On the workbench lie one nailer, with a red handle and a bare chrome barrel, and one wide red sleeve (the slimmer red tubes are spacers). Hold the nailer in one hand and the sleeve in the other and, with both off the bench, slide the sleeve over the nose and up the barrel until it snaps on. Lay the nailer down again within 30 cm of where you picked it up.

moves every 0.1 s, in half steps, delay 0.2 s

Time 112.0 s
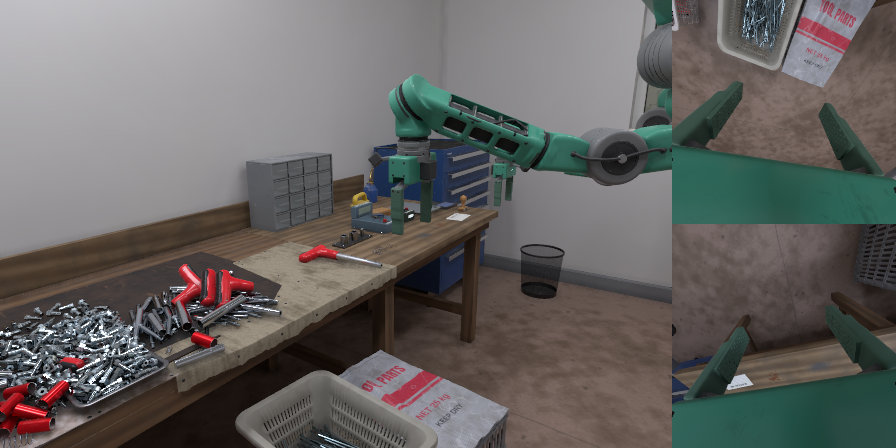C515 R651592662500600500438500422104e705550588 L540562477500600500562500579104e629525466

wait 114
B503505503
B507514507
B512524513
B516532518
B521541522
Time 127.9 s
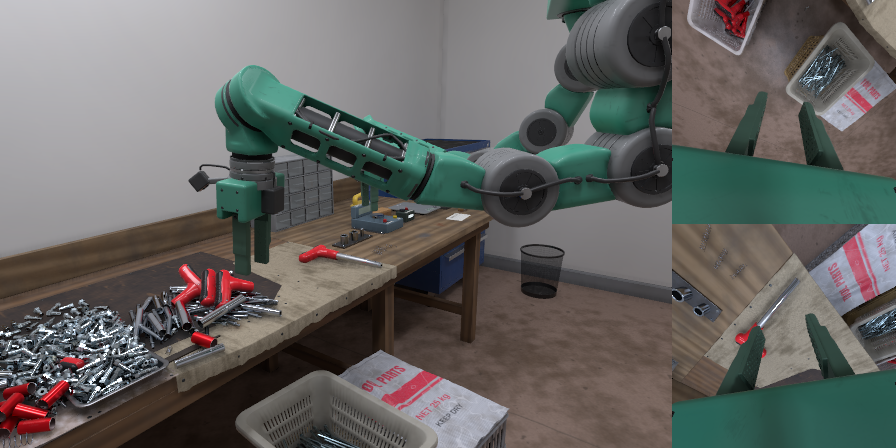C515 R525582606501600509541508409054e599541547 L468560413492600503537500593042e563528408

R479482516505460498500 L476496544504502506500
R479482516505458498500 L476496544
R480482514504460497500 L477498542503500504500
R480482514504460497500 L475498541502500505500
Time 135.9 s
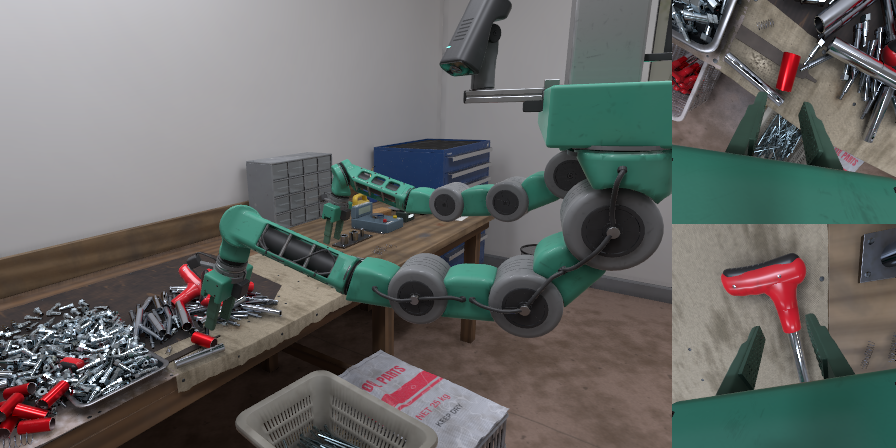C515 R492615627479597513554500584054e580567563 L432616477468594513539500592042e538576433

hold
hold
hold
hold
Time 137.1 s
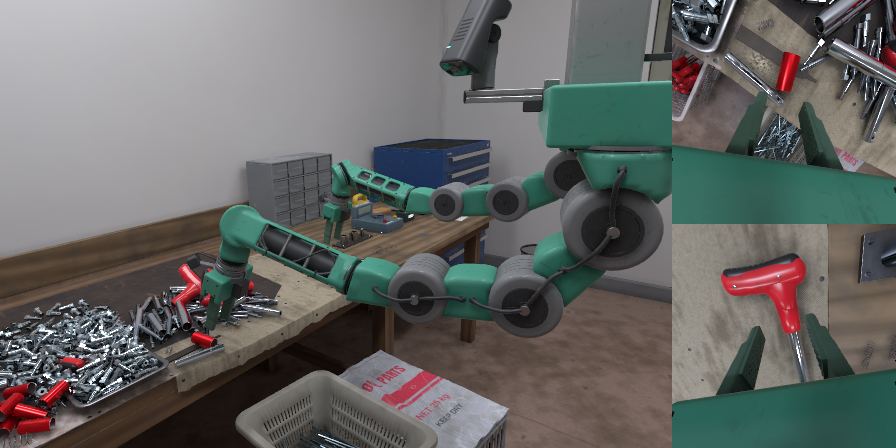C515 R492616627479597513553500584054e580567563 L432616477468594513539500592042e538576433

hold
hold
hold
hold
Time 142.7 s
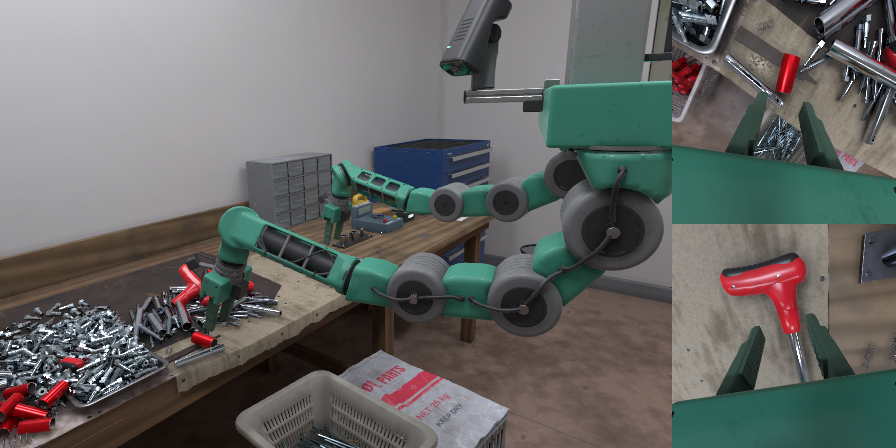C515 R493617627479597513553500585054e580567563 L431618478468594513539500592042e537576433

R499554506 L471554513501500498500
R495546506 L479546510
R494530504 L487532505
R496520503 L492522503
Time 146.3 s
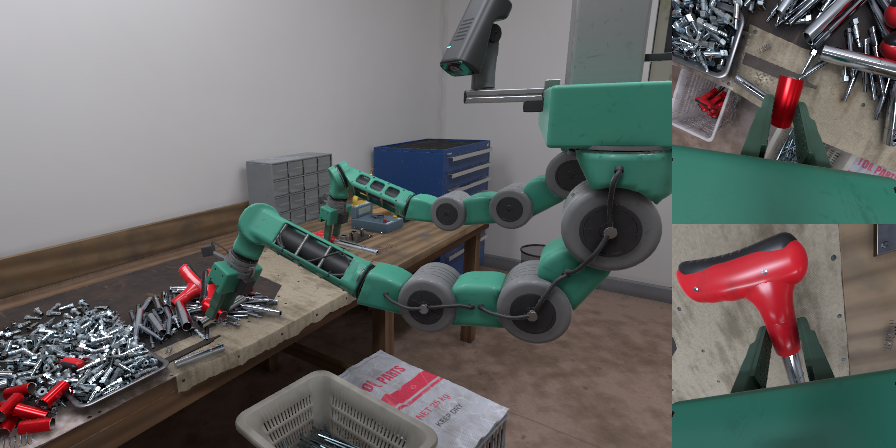C515 R491615618482597516565500576034e580572558 L431612479450586506549523584026e542581435

R486468420500524500500 L535472493477518529500
R487474418500526500500 L536476495478518531500
R487478418498526499500 L537480494478520531500
R487480418498526499500e493502479 L537480494479520530500e564536474
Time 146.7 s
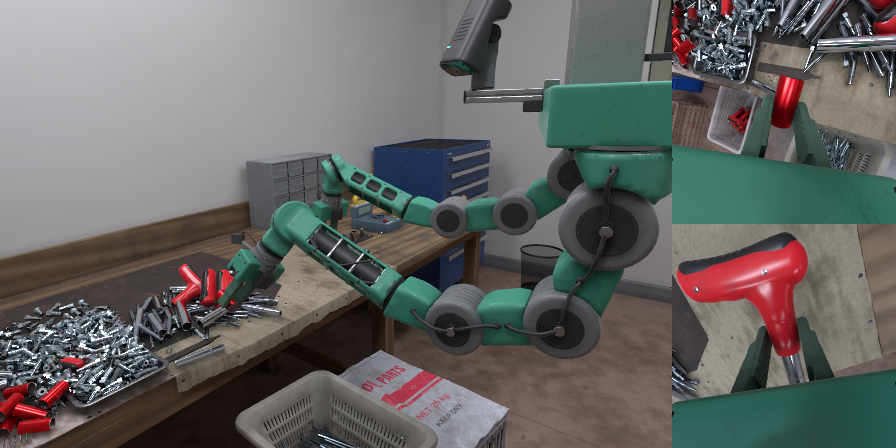C515 R488608602485597518577500564034e578575551 L438605477434575501553545572026e554591433

R484478419498526499500e489502463 L536478495479520530500
R485480417500528500500e487500462 L536476495479518530500
R486482420498526499500e487496462 L537480494479518530500
R487480422498524499500e488490465 L538478492479520530500
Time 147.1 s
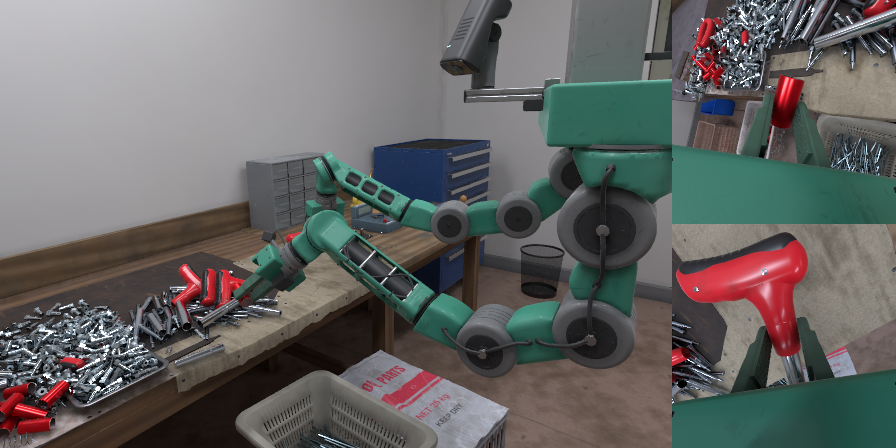C515 R486605586489597520588500548034e576576543 L446601476420560501550566556026e567599428

R489480428498524499500e489490468 L537480489479520530500
R488480429500522500500e489488468 L538478487480520532500
R489482432500522500500e489486468 L538482485478520531500
R489480432500522500500 L539482484479520530500
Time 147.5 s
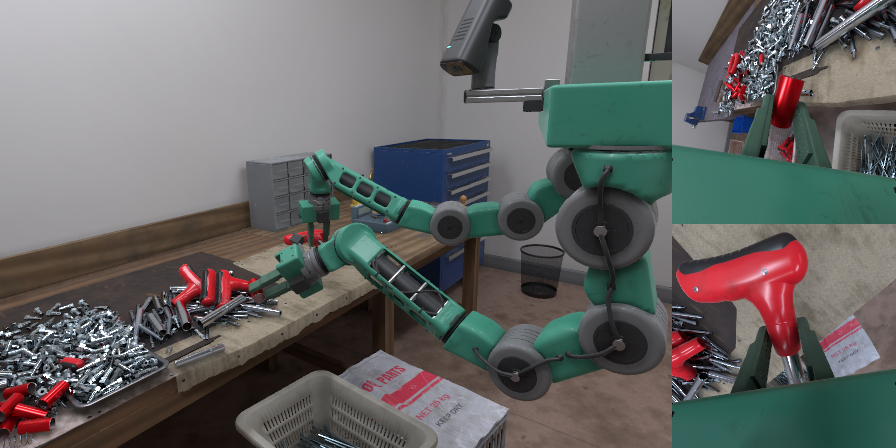C515 R484601571493598521595500532034e574575536 L453597474410543505542582539026e579606421

R489478432497522501500 L539482484479520530500
R488478434497520501500 L541482485480520531500
R488480434498520499500 L542482492480520532500
R488482434500520500500 L542482501479518530500
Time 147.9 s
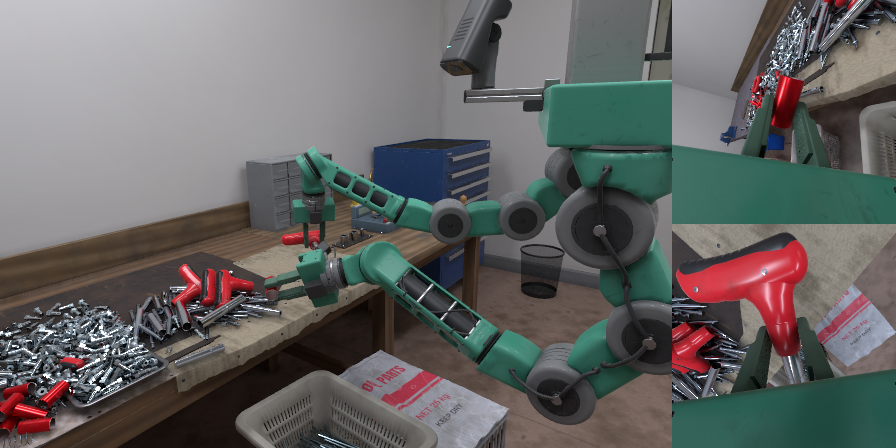C515 R482598557496598521599500517034e571572530 L462593471404525513528594521026e592610412

R488482438500520500500 L538484514480516526500
R491482446499516502500 L531484522484514523500
R493486461499512502500 L522490524489512517500
R496490476500508500500 L515494519493508510500
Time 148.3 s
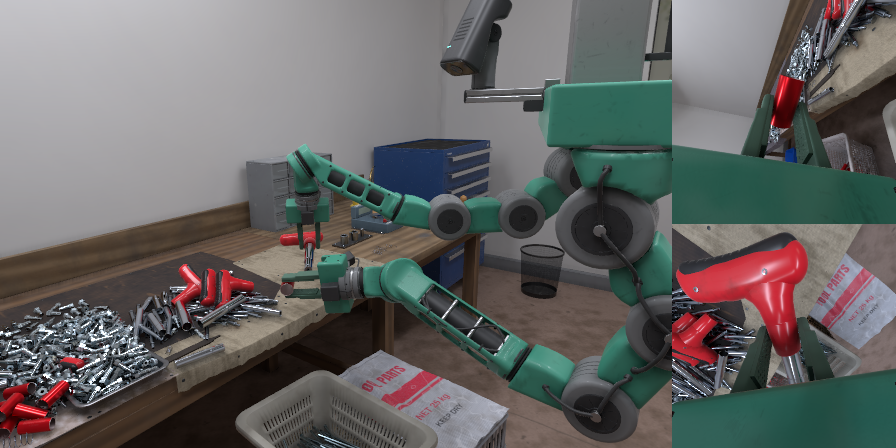C515 R480595545500598521600500503034e568568524 L470590472403509522511599505026e603612404

R497494487 L506498510497504505500
hold
hold
hold
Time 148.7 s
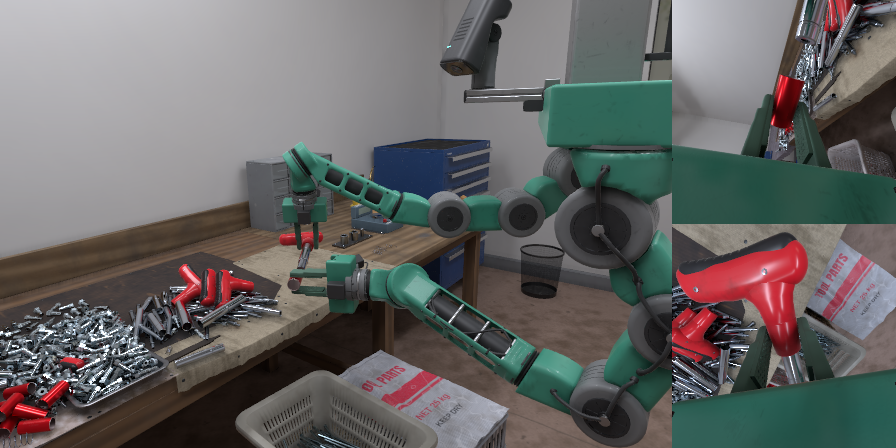C515 R480594540501598521600500498034e567566521 L473589475404504526504600500026e605612402

hold
hold
hold
R497496501
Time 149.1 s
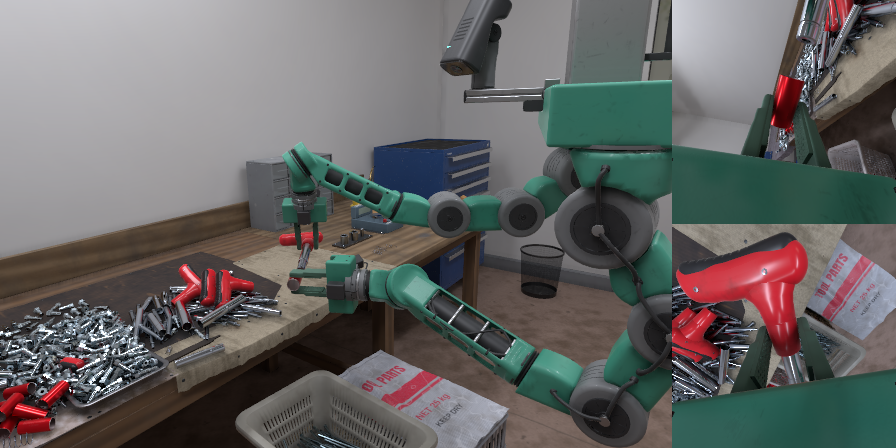C515 R480594540501598521600500498034e567566521 L472589475404504526504600500026e605612402

hold
R499496502
hold
hold
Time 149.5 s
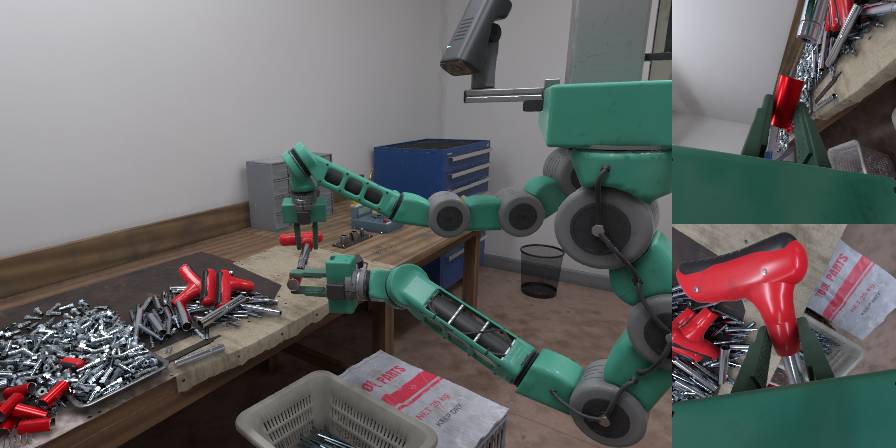C515 R479594540501598521600500498034e567565522 L472589475404504526504600500026e605612402

hold
hold
hold
hold
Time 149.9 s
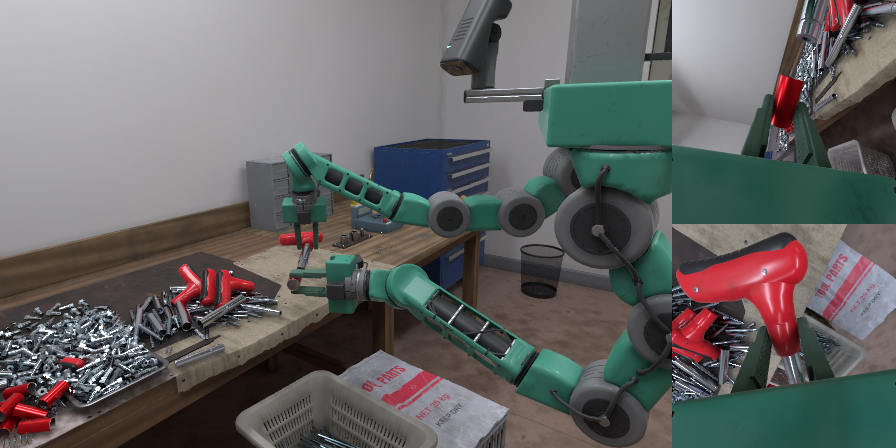C515 R480594540501598521600500498034e567566522 L472589475404504526504600500026e605612402

hold
hold
hold
hold
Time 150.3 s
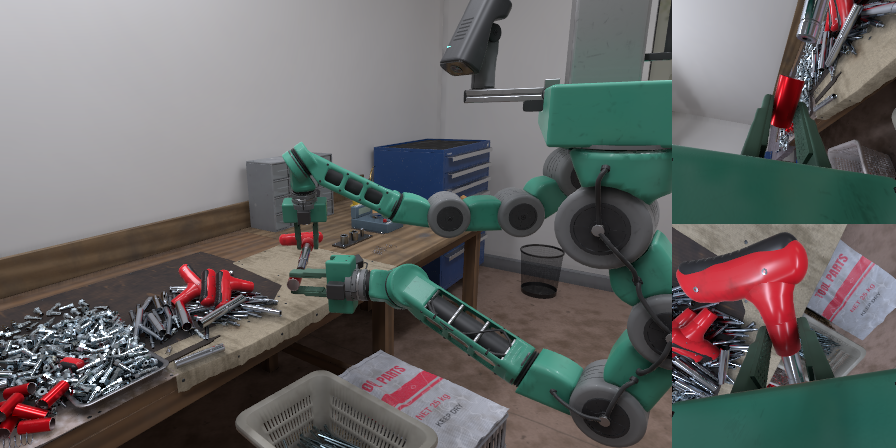C515 R480594540501598521600500498034e567566522 L472589475404504526504600500026e605612402

hold
hold
hold
hold
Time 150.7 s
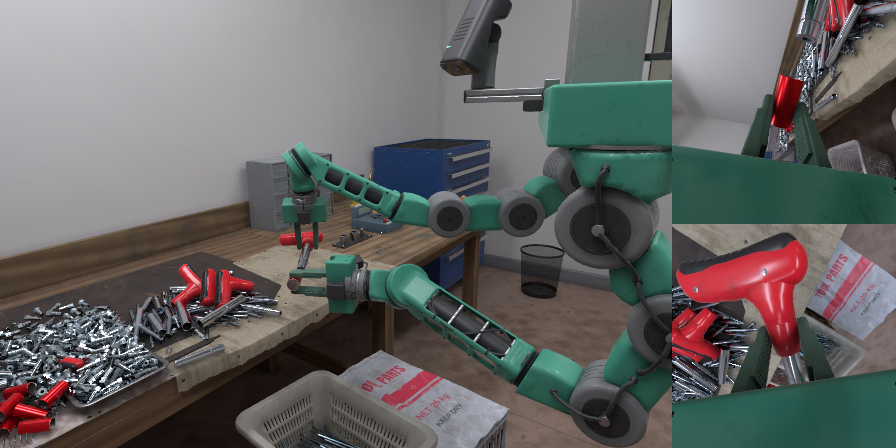C515 R480594540501598521600500498034e567566522 L472589475404504526504600500026e605612402

hold
hold
hold
hold
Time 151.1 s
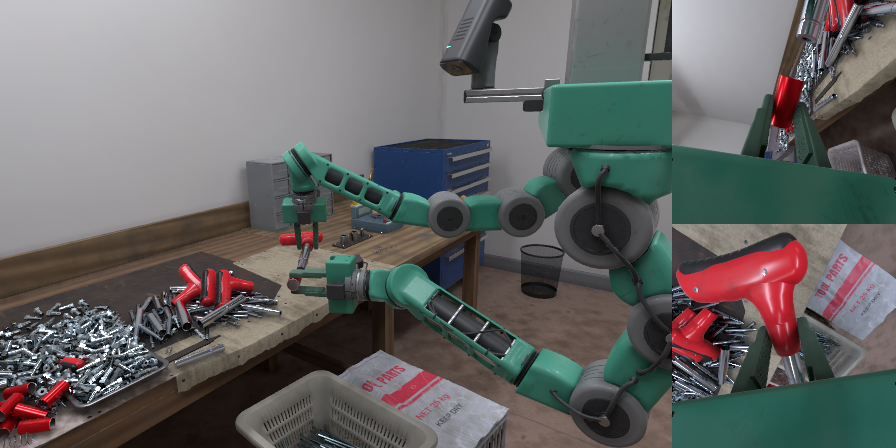C515 R480594540501598521600500498034e567566522 L472589475404504526504600500026e605612402

hold
hold
hold
hold
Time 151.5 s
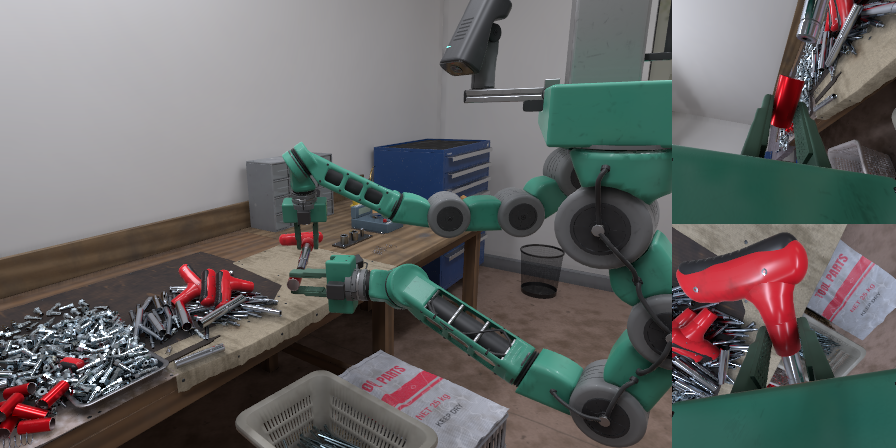C515 R480594540501598521600500498034e567566522 L472589475404504526504600500026e605612402

hold
hold
hold
hold
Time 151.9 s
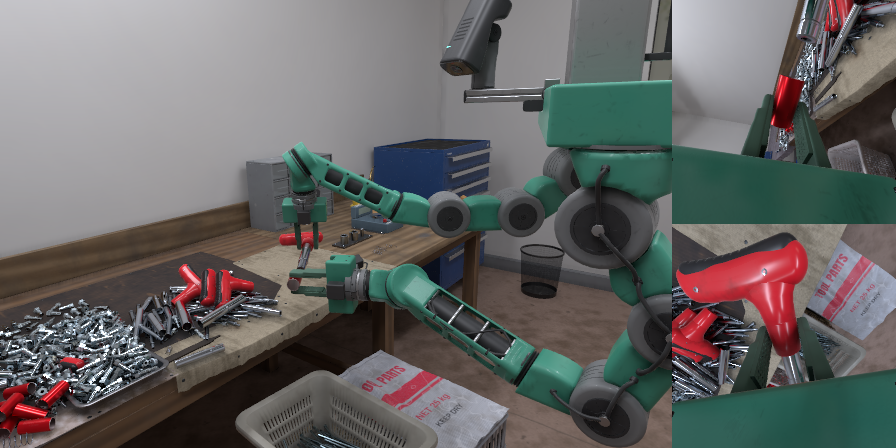C515 R480594540501598521600500498034e567566522 L472589475404504526504600500026e605612402

hold
hold
hold
hold
hold
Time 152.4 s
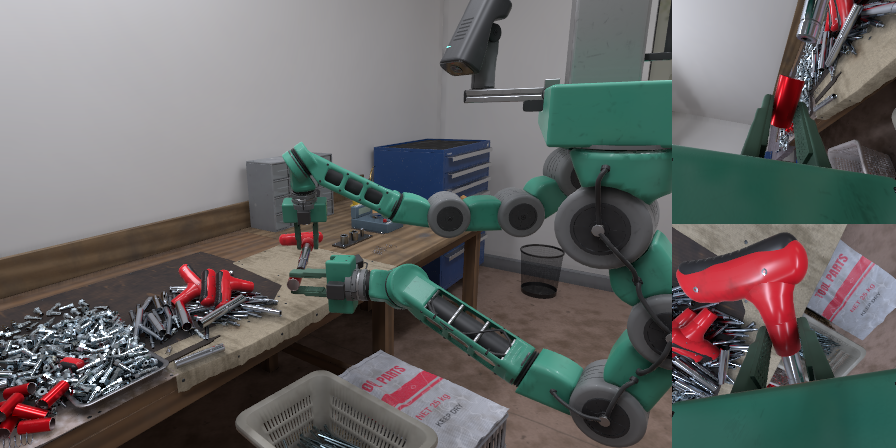C515 R480594540501598521600500498034e567566522 L472589475404504526504600500026e605612402

hold
hold
hold
hold
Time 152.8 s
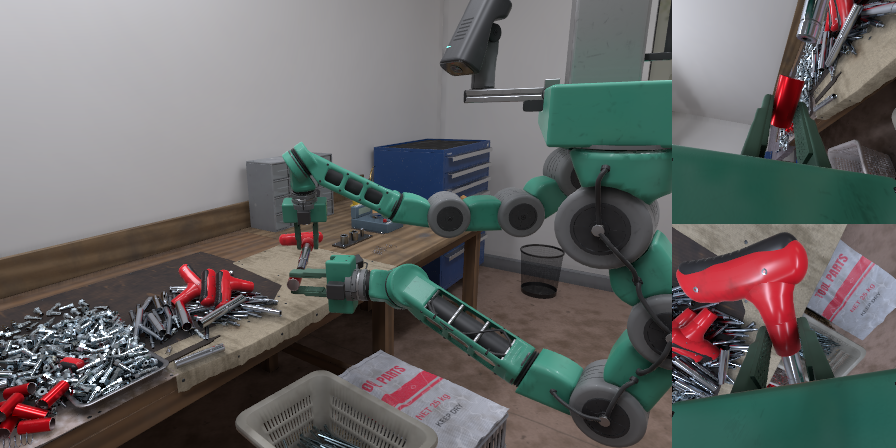C515 R480594540501598521600500498034e567566522 L472589475404504526504600500026e605612402

hold
hold
hold
hold
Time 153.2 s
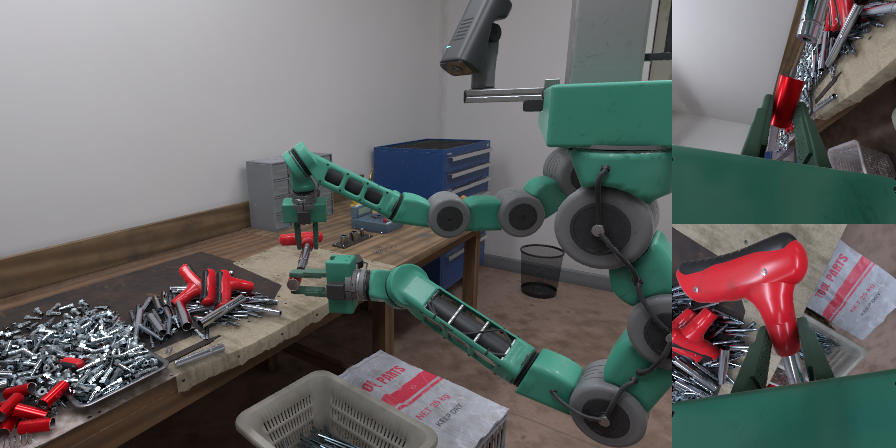C515 R480594540501598521600500498034e567566522 L472589475404504526504600500026e605612402

hold
hold
hold
hold
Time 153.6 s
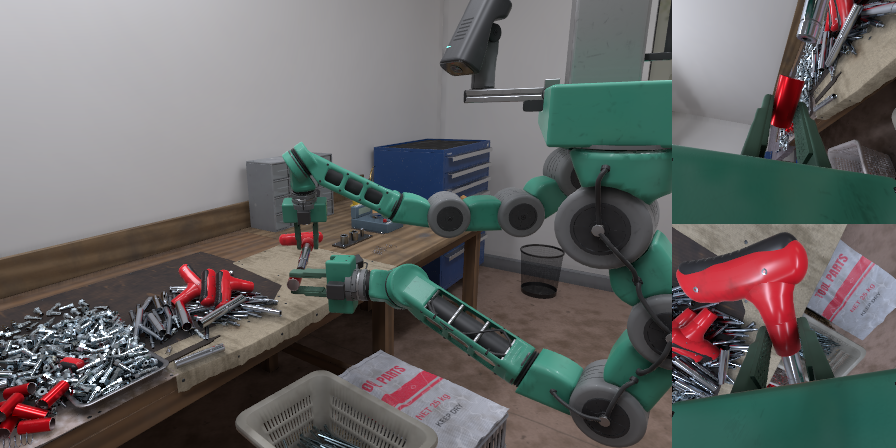C515 R480594540501598521600500498034e567566522 L472589475404504526504600500026e605612402

hold
hold
hold
hold
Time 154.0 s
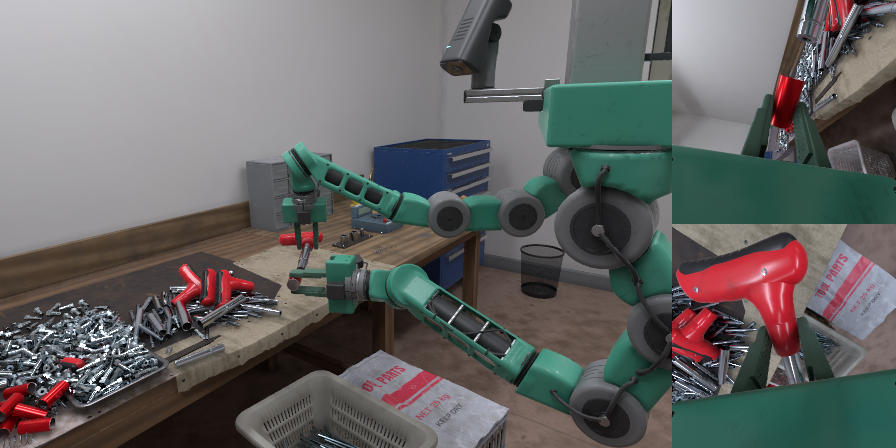C515 R480594540501598521600500498034e567566522 L472589475404504526504600500026e605612402

hold
hold
hold
hold
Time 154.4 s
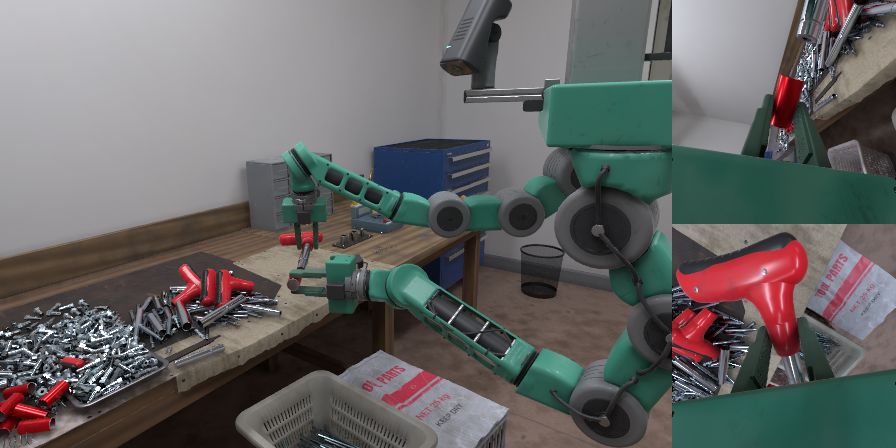C515 R480594540501598521600500498034e567566522 L472589475404504526504600500026e605612402

hold
L501500503
L503500513500498500500
L504502524
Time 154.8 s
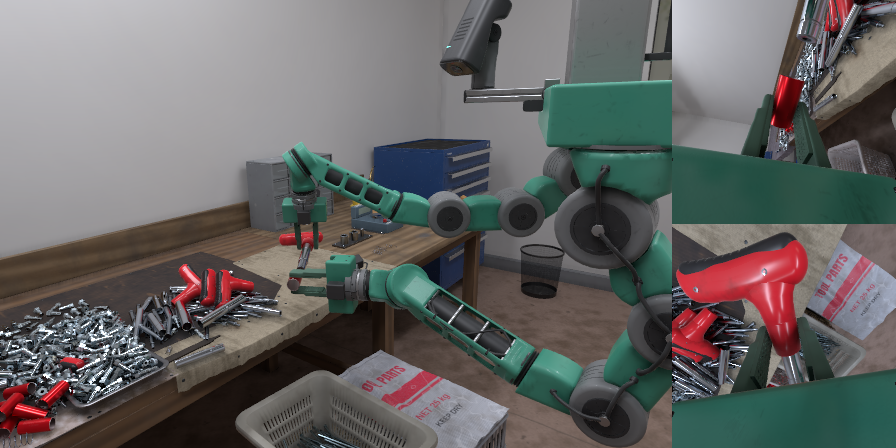C515 R480594540501598521600500498034e567566522 L472589475404504526504600500026e605612402

L506502538500496500500
L507502550500496500500
L507500559
L503500562
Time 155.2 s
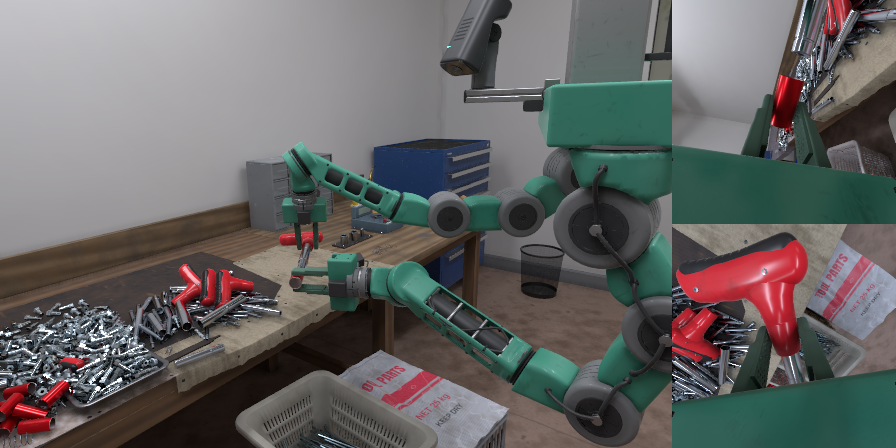C515 R480594540501598521600500498034e567566522 L473589479403504525504600500026e603613403

L500500558498500499500
L498500553
L499500538
L499500524
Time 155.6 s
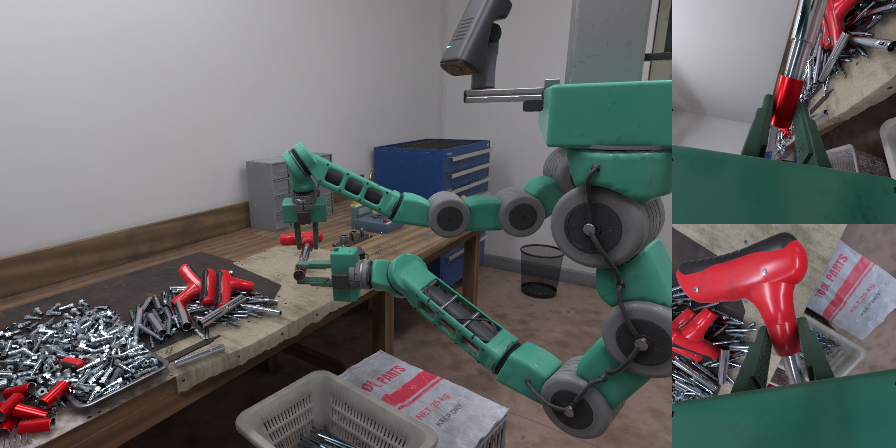C515 R480594540501598521600500498034e567566522 L474589490403504524504600500026e597613409

hold
hold
L500500500
hold
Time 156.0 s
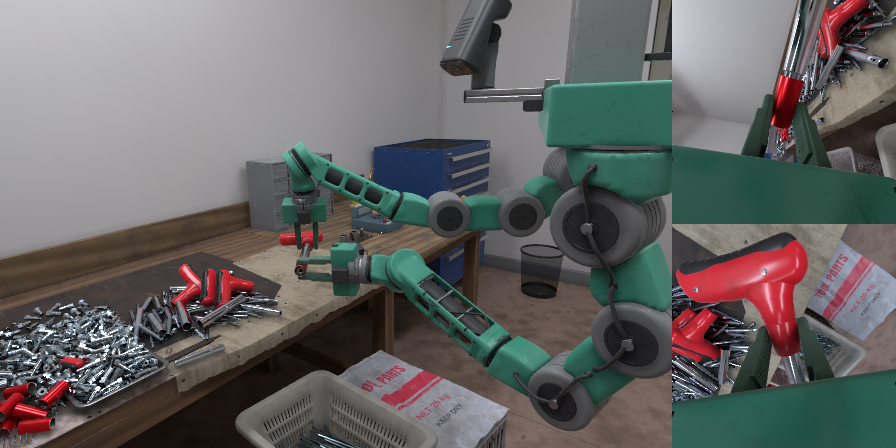C515 R480594540501598521600500498034e567566522 L474589496403504524504600500026e594613412

hold
hold
L500500504502500501500
hold
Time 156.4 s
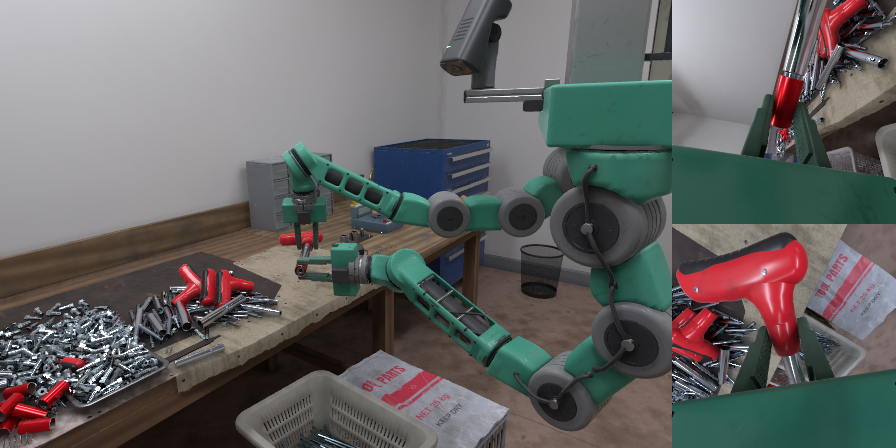C515 R480594540501598521600500498034e567566522 L474589496403504524504600500026e595613412

L499500506
L497500505
hold
L499502502
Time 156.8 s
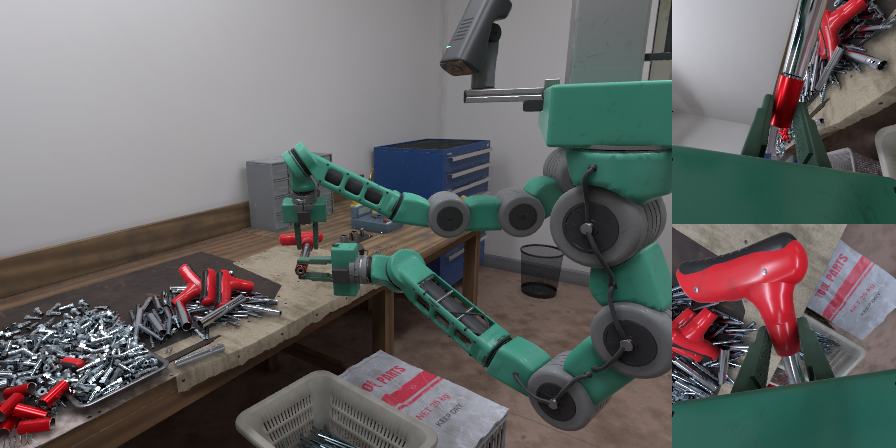C515 R480594540501598521600500498034e567566522 L474589496403503524504600500026e594613412

L502502501
L504500502
hold
R497496501499502502500 L501496503
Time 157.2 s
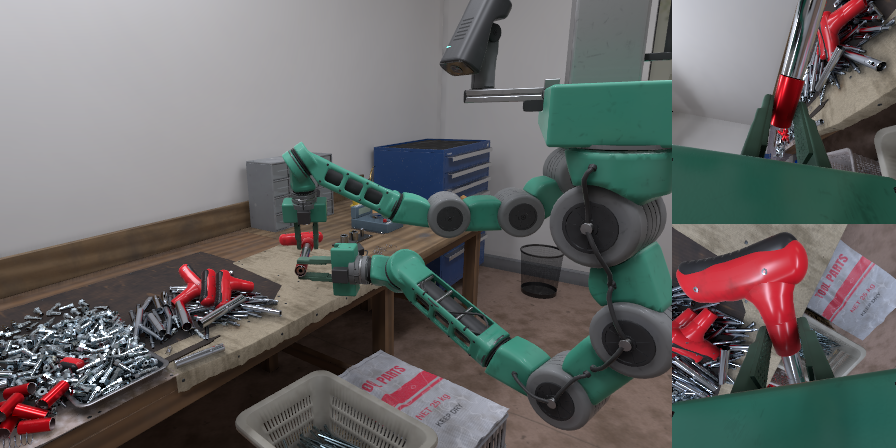C515 R480594540501598521600500498034e567566522 L474590497403503524504600501026e594613412

hold
L499496502
hold
L497498501
